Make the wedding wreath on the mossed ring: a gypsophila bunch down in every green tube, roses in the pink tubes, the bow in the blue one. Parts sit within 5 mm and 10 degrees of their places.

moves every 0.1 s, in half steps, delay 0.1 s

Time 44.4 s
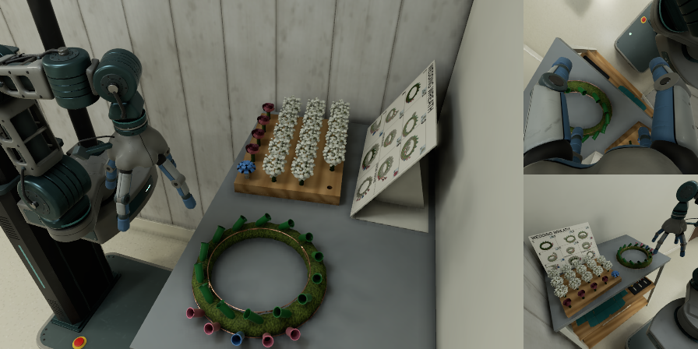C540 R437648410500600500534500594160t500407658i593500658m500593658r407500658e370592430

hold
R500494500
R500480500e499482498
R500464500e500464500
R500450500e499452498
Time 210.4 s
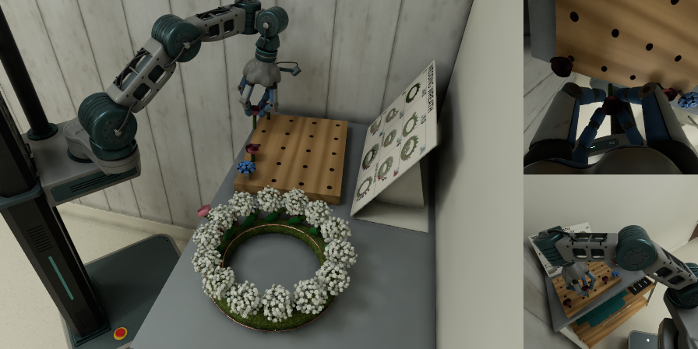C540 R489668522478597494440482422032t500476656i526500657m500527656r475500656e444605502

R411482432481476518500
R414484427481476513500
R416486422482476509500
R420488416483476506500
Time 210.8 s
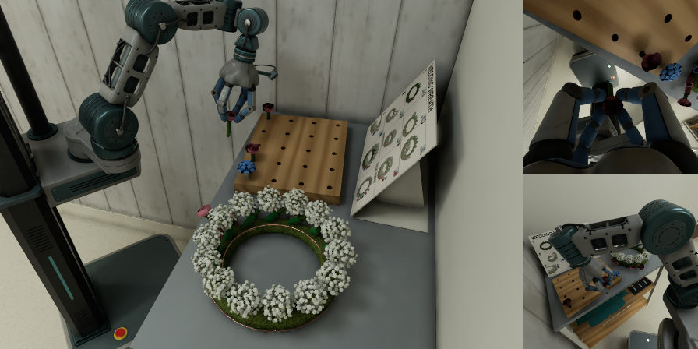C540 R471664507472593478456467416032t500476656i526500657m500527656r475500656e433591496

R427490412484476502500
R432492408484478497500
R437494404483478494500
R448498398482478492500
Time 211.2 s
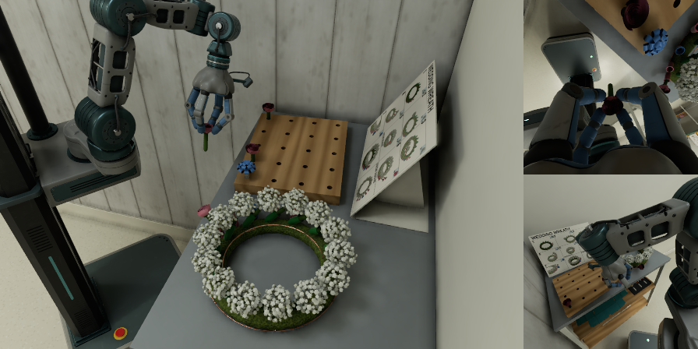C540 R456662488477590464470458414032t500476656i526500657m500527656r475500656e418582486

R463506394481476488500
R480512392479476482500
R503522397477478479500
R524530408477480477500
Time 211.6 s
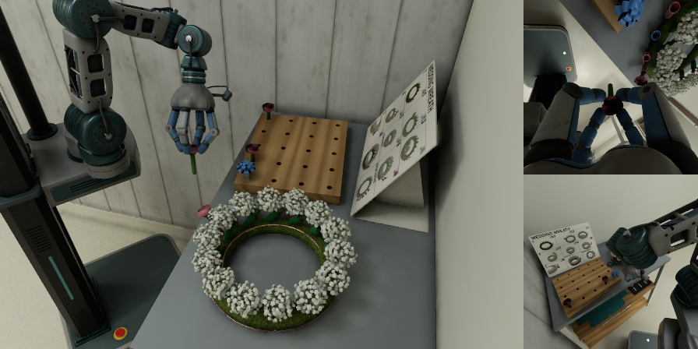C540 R450663466494586449479449417032t500476656i526500657m500527656r475500656e404578474

R542536427478482476500
R550536450480484475500
R550532467485488478500
R544528480489490481500
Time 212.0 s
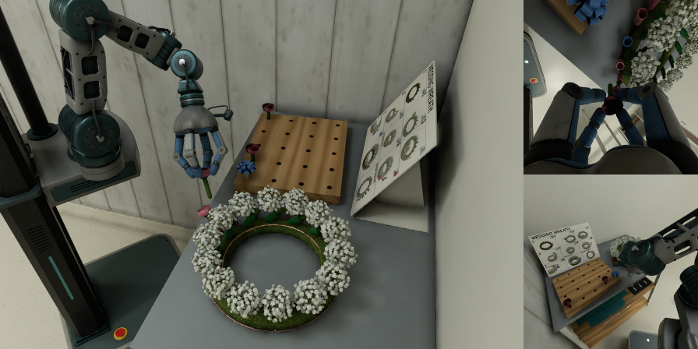C540 R459670451514577438479441422032t500476656i526500657m500527656r475500656e402578473

R534522488491494486500
R526516495495496491500
R515508499
R504502499499498498500
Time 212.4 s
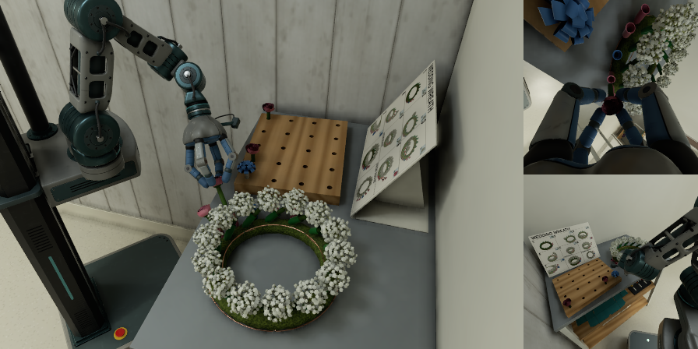C540 R466675449522572434477439425032t500476656i526500657m500527656r475500656e407580476

R500500500
hold
hold
R501504497499498498500
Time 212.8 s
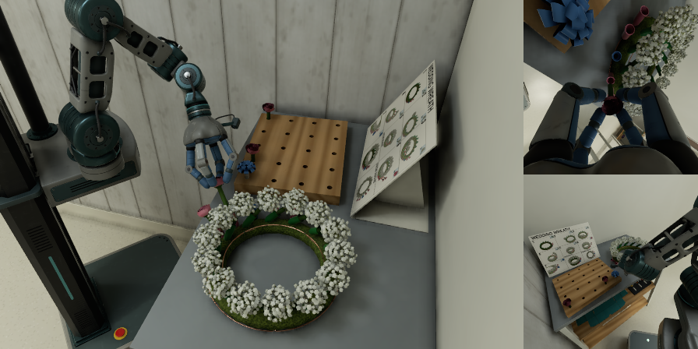C540 R466675449523572434477439425032t500476656i526500657m500527656r475500656e408580477

R504508494498498494500
R506512493496498495500
R506514493
R507516491
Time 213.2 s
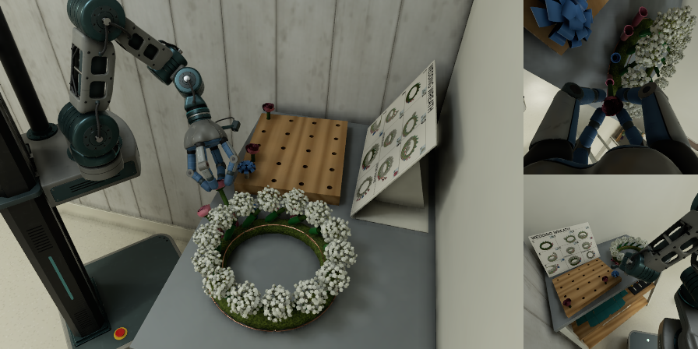C540 R467677448526570433476438425032t500476656i526500657m500527656r475500656e409581477

R508516486499500498500
R509520484
R511522483t500511496m501479490r519500491
R512520485
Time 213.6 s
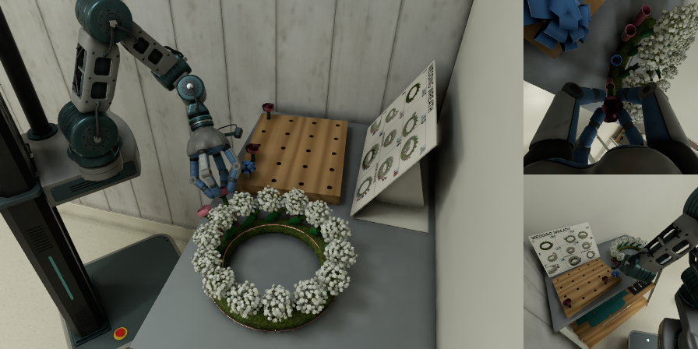C540 R469681445526569433476438426032t500476656i526500657m500527656r475500656e412582479

R508516486
R504510492
hold
hold
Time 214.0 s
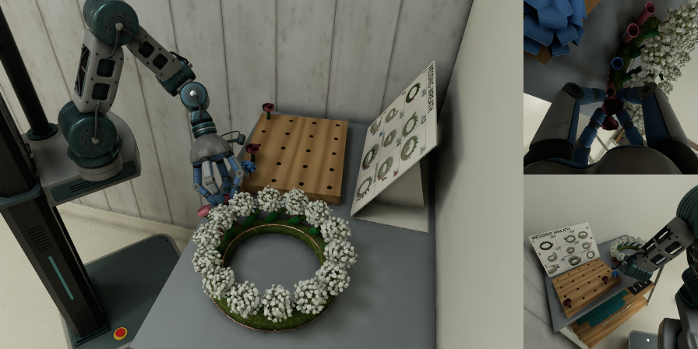C540 R471683443526569433476438426032t500476656i526500657m500527656r475500656e415584479

hold
Rt500506498i489500496m500489496r510500496
R501498502t500499500i501500500m500501500r499500500
R499496503t500498500i502500500m500502500r498500500
R499496504t500496500i504500500m500504500r496500500
R498494507t500489500i510500500m500510500r490500500
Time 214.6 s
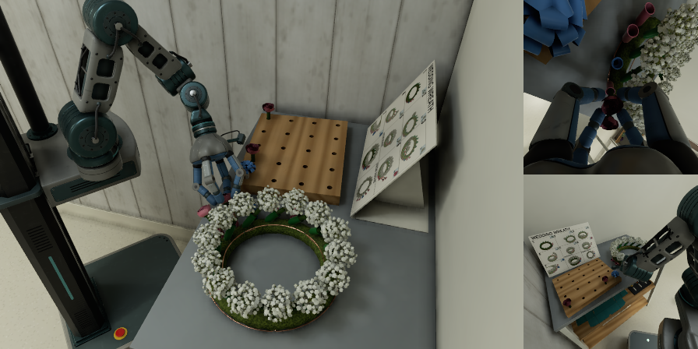C540 R471683443526570433476438426036t500474657i528500657m500529657r473500657e415584479

R496488512t500487500i512500500m500512500r488500500
R491476522i509500500m500507500
R488464532503500501500
R494454543509496507500t500499501m500500501r499500501
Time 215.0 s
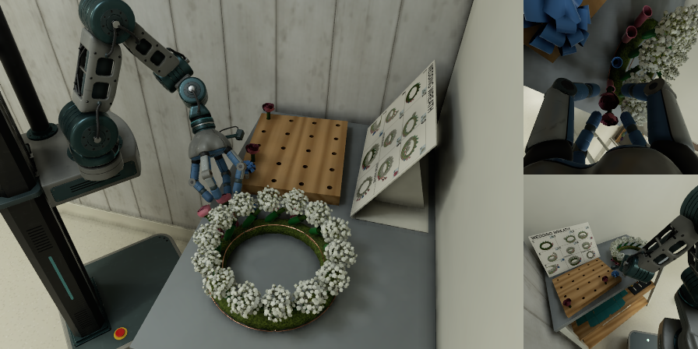C540 R470680446527570433476438426059t500461657i538500657m500539657r462500657e413582479

R503448550516494515500r500500501
R515450554522490520500
R526456559527488522500
R534464564529488521500
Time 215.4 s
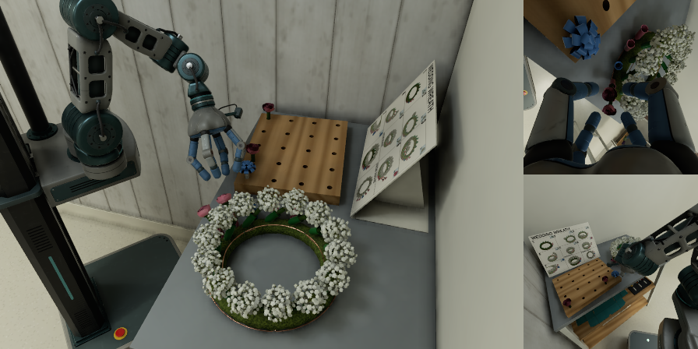C540 R470670456523578442485444418060t500460658i540500657m500540658r461500658e406579474

R540472568531486521500
R543480572531486521500
R544486569530484519500
R544494569530484519500
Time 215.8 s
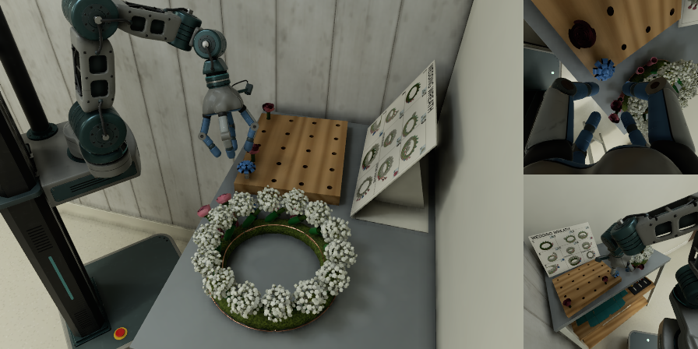C540 R476665469516590460499460409060t500460658i540500657m500540658r461500658e408578474

R543502565531484516500
R538510556531486514500
R529516545528486513500
R520520531525488510500
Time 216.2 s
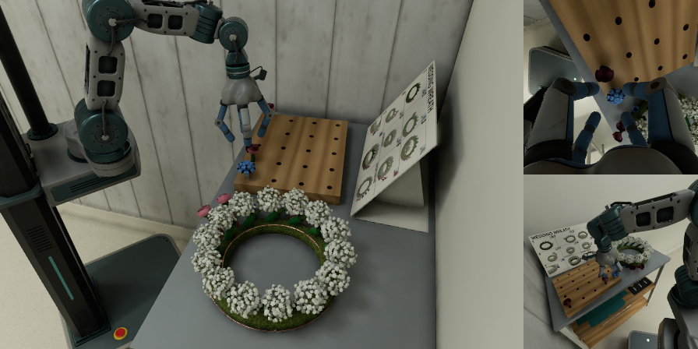C540 R485665485506599484515483403060t500460658i540500657m500539658r461500658e417580476

R513520519522492507500
R507520508517494505500
R503520503510496503500
R501514502
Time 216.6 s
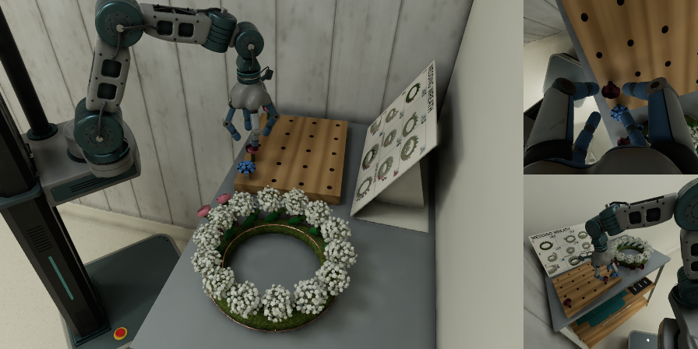C540 R488669490500600498523498403060t500460658i540500657m500539658r461500658e422582474

hold
R500502500502500499500
hold
hold
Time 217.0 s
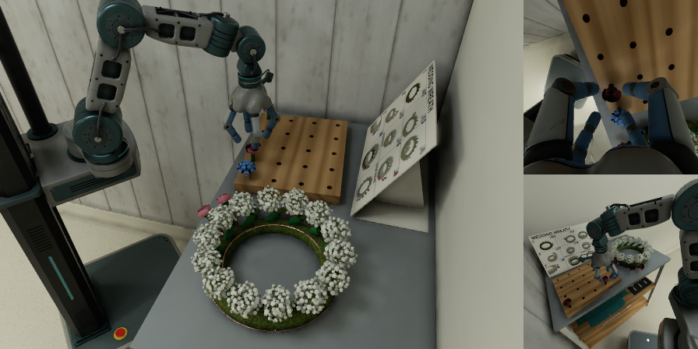C540 R488670491500600500524500403060t500460658i540500657m500539658r461500658e422583473

R499516498t500506500i496500501m500494500r505500500
R499532498e508510497
R500540500t500506500i495500500m500494500r506500500e509516497
R500538500t500506500i494500500m500494500r506500500e511510500
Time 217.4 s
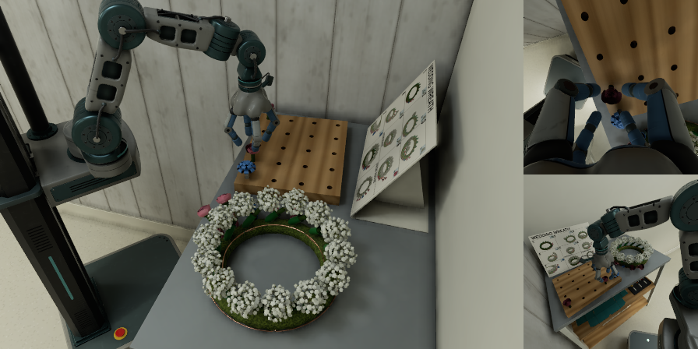C540 R489674490499600500523500403052t500465658i537500658m500536658r464500658e423584473

R500530500t500506500i494500500m500494500r505500500
R503520501t500506500i495500500m500494500r505500500
R500508500t500506500i494500500m500494500r505500500
Rt500506500i494500500m500494500r505500500
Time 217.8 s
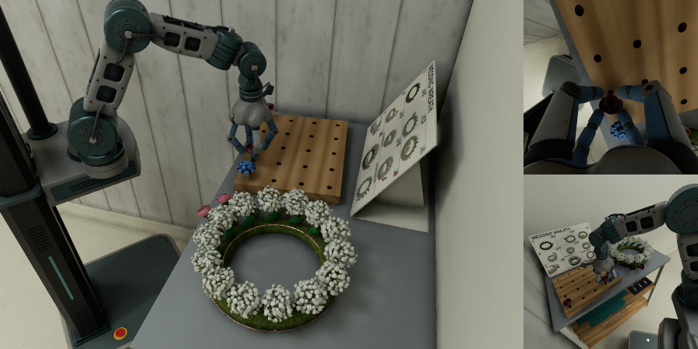C540 R489680490500600500523500403038t500472658i531500658m500529658r470500658e425585473

Rt500501500i494500500m500499500r506500500
Rt500500499i494500500r501500500
Rt500506497i494500497m500491496r507500497
Rt500512495i486500493m500482492r515500493
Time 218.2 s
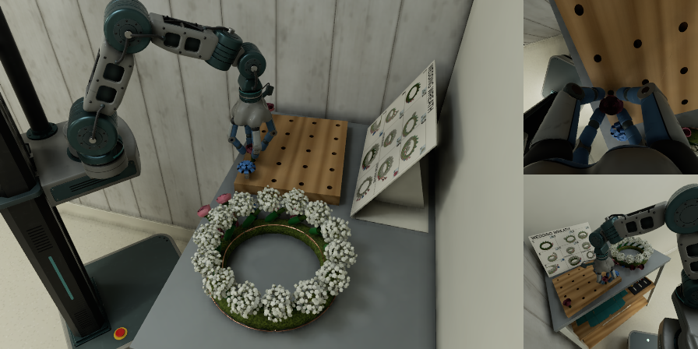C540 R489680490500600500523500403035t500474658i527500658m500528659r473500659e425585473

Rt500517493i479500489m500475488r524500488
Rt500517493i478500489m500475488r524500488
R500492500
R500480500
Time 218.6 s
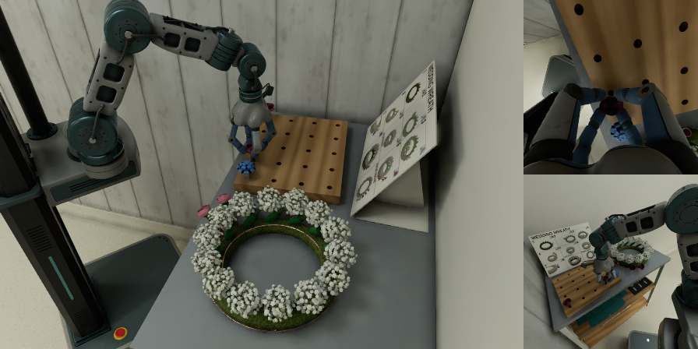C540 R489681490500600500523500403031t500476657i525500657m500526658r474500657e425585473

R500464500
R500454500499500498500
R502452495495500491500
R505458492487498483500
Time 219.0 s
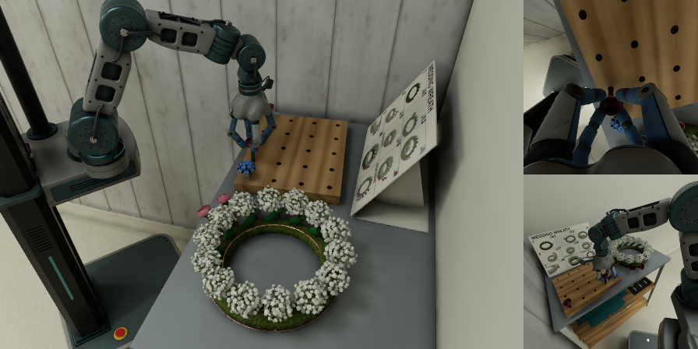C540 R489674490500600500523500403030t500476657i525500657m500526657r474500657e423584473

R506472487481498477500
R508484482476498475500
R514490474472498476500
R517494466470498477500
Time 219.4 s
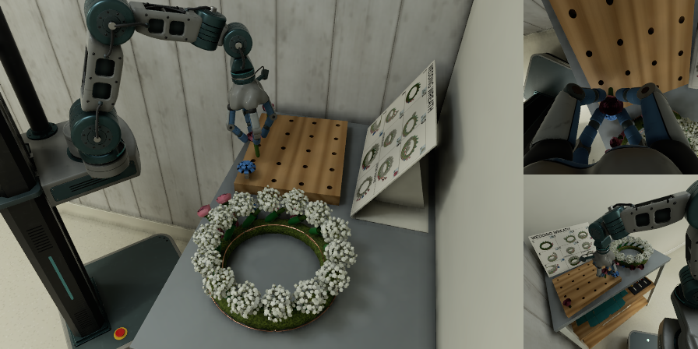C540 R490668488513599491523488403030t500476657i525500657m500526657r474500657e416581474

R521498458467500480500
R525502452463500486500
R530508449463502497500
R533510445463502505500
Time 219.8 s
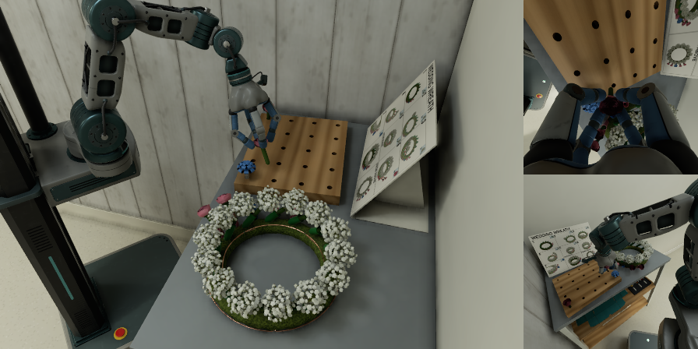C540 R495666478528591468520462410030t500476657i525500657m500526657r474500657e417581478

R531512446465502515500
R527514452470502522500
R524518461474500527500
R518518468477500530500
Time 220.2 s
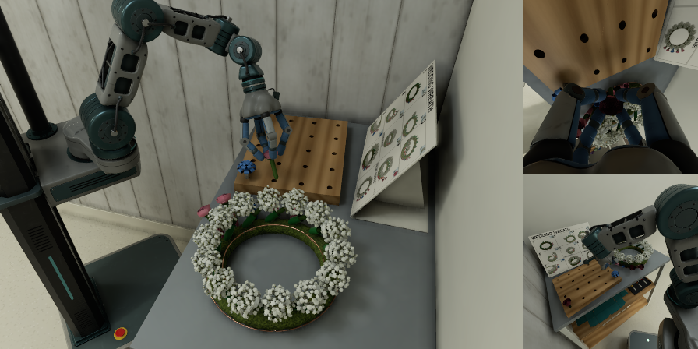C540 R501669467520583448524444421030t500476657i525500657m500526657r474500657e430585486

R512516474481498530500
R508516482484498527500
R505514485489498521500
R503514490492500518500
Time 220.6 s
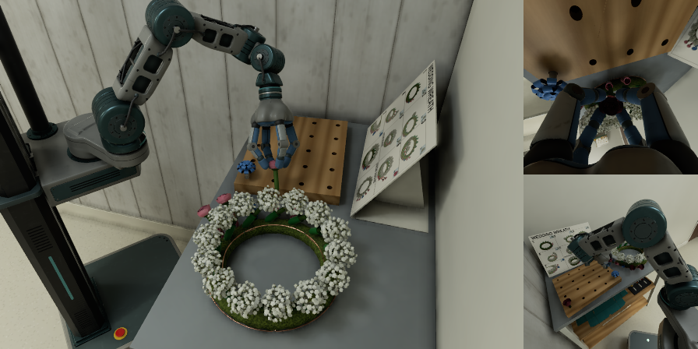C540 R504672461503578437537441429030t500476657i525500657m500526657r474500657e445592494

R502512493494500513500
R501512496495498510500
R501506496
hold
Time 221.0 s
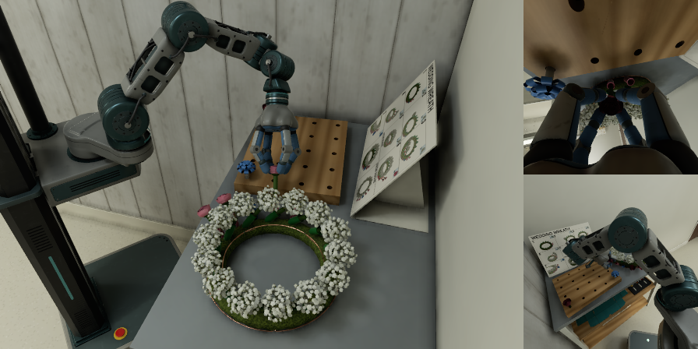C540 R504674459496575434544442431030t500476657i525500657m500526657r474500657e452596498

R500500500
hold
hold
R501506497
R500512494e504512494
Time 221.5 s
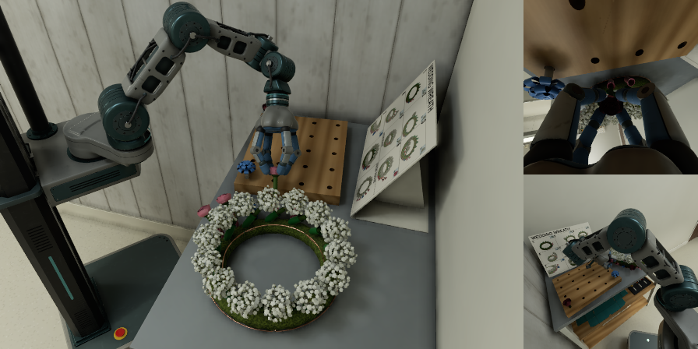C540 R504675459495574433544442432030t500476657i525500657m500526657r474500657e452597498

R500514489498500501500
R500514487
R500514487
R498516488
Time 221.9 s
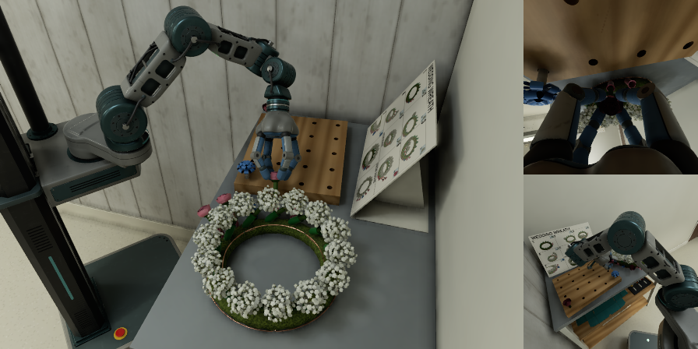C540 R504677457495574433545441432030t500476657i525500657m500526657r474500657e453599497

R498518484
R499520481t500515494i478500489m499476489r524500488
R499518481m499476489
R499514485t500515493i478500488m499476489
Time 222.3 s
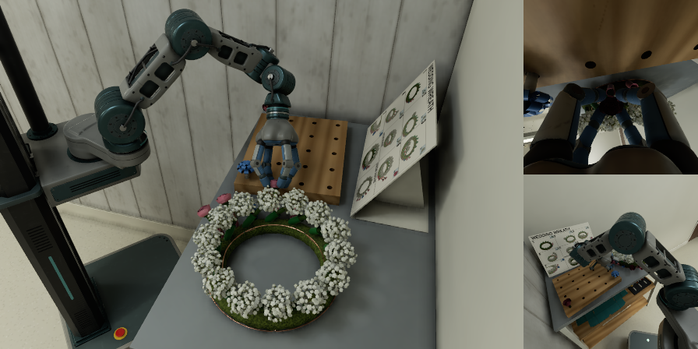C540 R504682453495574433545441432030t500476657i525500657m500526658r474500657e453600495

R499508492m499476488
R499504498m499476488
Rm499476489
Rm499476489
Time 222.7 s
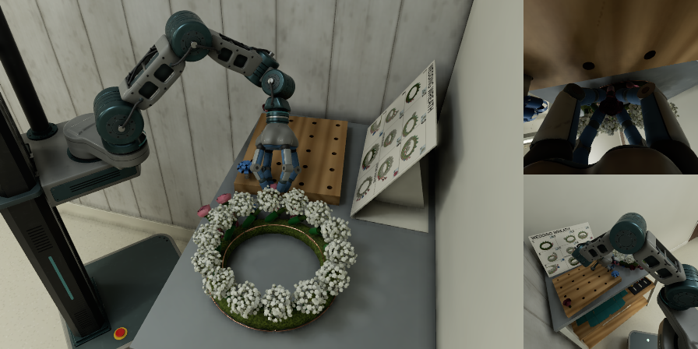C540 R504683452495574433545441432030t500476657i525500657m500525658r474500657e453600493

Rm499476489
R500500500t500508497i489500495m499488495r513500495
R500498500t500500501i499500500m500500499r501500500
R501498502t500498500i502500500m500502500r498500500
R501496502t500496500i504500500m500504500r496500500
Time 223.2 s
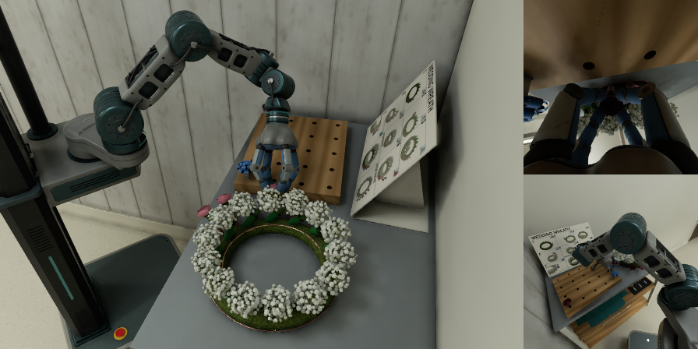C540 R504683452495574433545441432032t500475658i526500657m500527658r473500658e453600493

R500494506t500489499i510500500m500509500r490500499
R501490508t500484499i514500500m500514499r486500499
R502482518t500489500i510500500m500510500r491500500
R502468529t500496500m500505500r496500500
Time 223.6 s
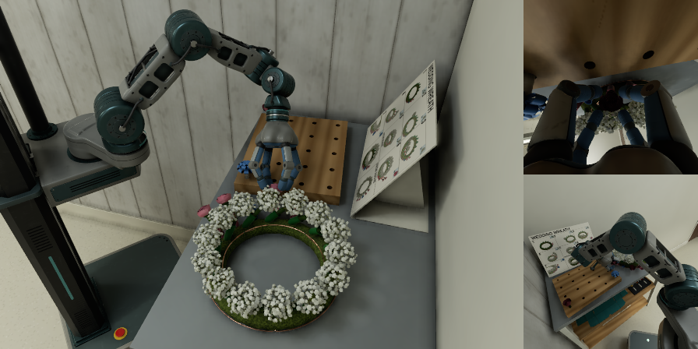C540 R504682453495574433545441432051t500464657i534500658m500535658r464500657e453600494

R501460549503496503500
R499460568509488507500
R499466584515480512500
R496474593518474515500
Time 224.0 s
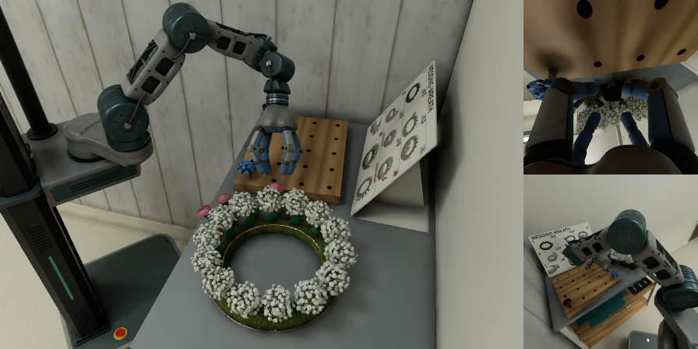C540 R504675463496576435549444432061t500460657i539500657m500540658r460500657e451596499

R493480598520472514500
R494482605520470514500
R495482608520470514500
R494484611520470514500
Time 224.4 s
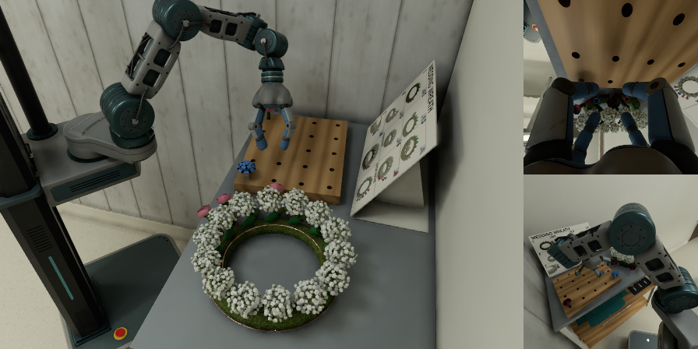C540 R503670483501584446567459438061t500460657i540500657m500540658r460500657e446592504

R494486611519470512500e486498526
R494488611519470510500
R494492611520468508500
R494492613520468508500
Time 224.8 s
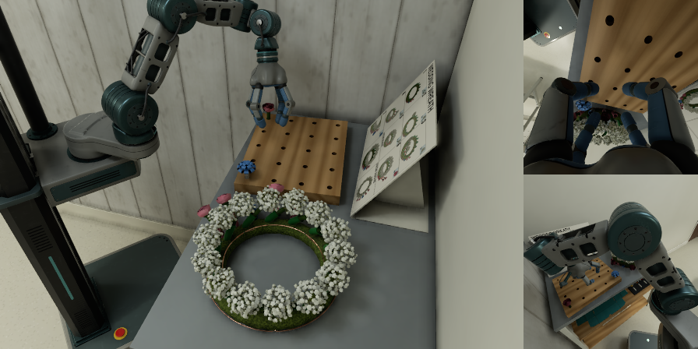C540 R502667507504591458582473450061t500460657i540500657m500540658r460500657e443590511

R493494609520468508500
R496496606519466506500
R497500597518466504500
R497504584516468503500
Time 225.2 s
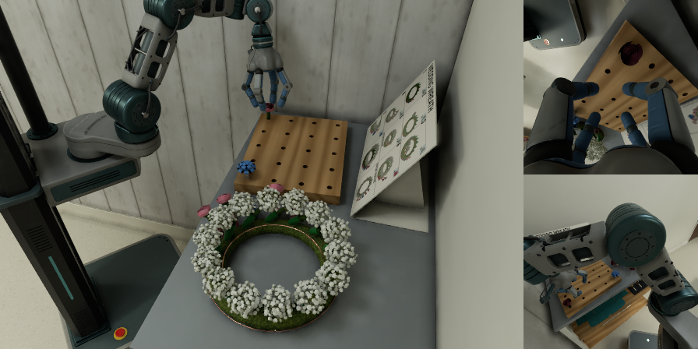C540 R500666531508596472593483469061t500460657i540500657m500540658r460500657e440590515

R498510565515472501500
R499512545513478502500
R501514525511484500500
R503518514508488499500e499512481
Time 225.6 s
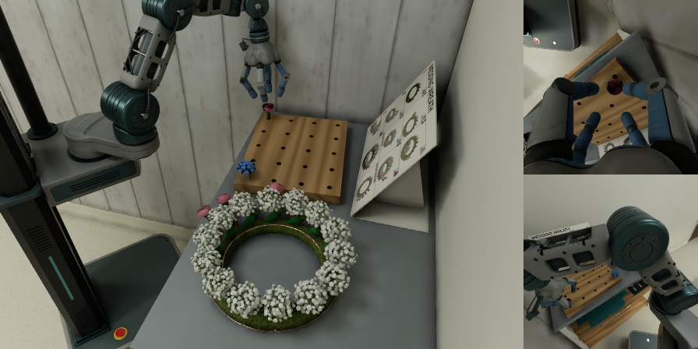C540 R500668545511598483598487487061t500460657i540500657m500540658r460500657e439591515

R502516506
R500506500503498501500
hold
R502500499
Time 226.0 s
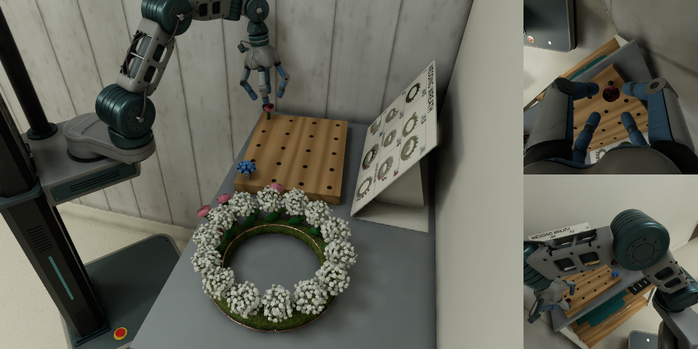C540 R500670548512598486599487492061t500460657i540500657m500540658r460500657e439593513

R501500497502500499500
hold
hold
R502516499t500505500i495500500m500494500r505500500
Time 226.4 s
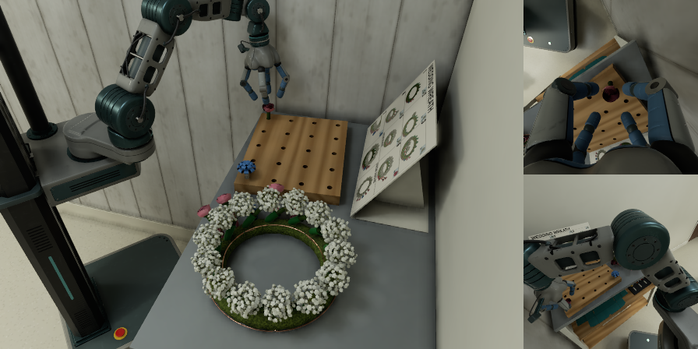C540 R500671547511598487599487492061t500460657i540500657m500540658r460500657e439593512

R503532497498498501500
R504540494t500505500i495500500m500494500r505500500
R505538496t500505500i495500500m500494500r505500500
R503530497t500505500i495500500m500494500r505500500
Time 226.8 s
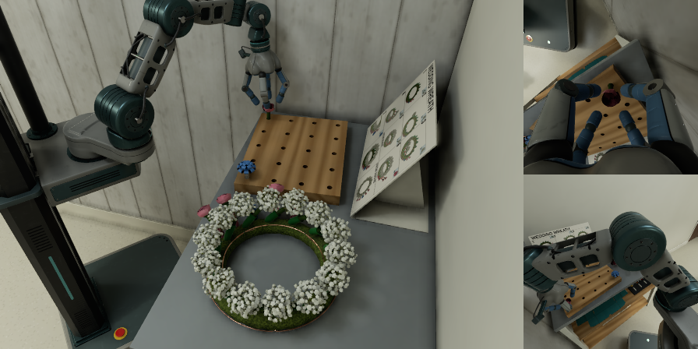C540 R500675547511598486599488493052t500465657i536500657m500535658r464500657e440594513

R501518497t500505500i495500500m500494500r505500500
R501508497t500505500i495500500m500494500r505500500
Rt500505500i495500500m500494500r505500500
Rt500505500i495500500m500494500r505500500
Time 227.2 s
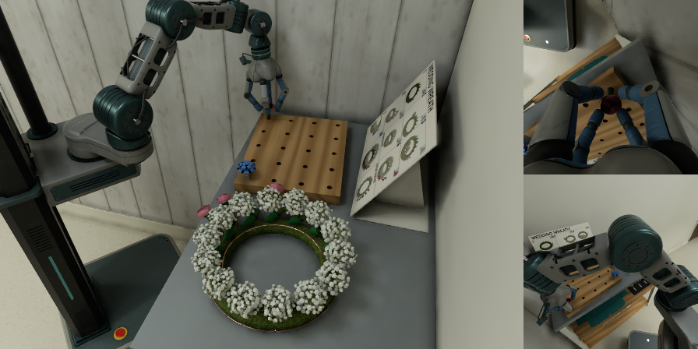C540 R501680546511598486599488493038t500471657i530500657m500528658r470500657e441596512

Rt500499500i495500500m500499499r505500500
Rt500503498i496500498m500494497r504500498
Rt500509496i488500494m500485493r513500494
Rt500515493i480500490m500477489r520500490
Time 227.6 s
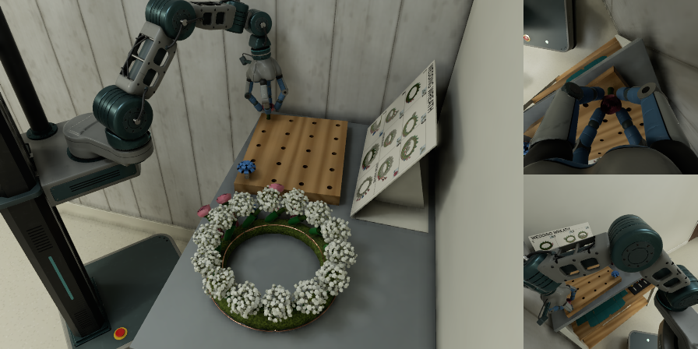C540 R501680546511598487599488493035t500472658i527500658m500527658r473500658e441596512

R500498500t500516493i478500489m500476488r522500489
R500490500
R500480500m500477489
R500464500t500514494
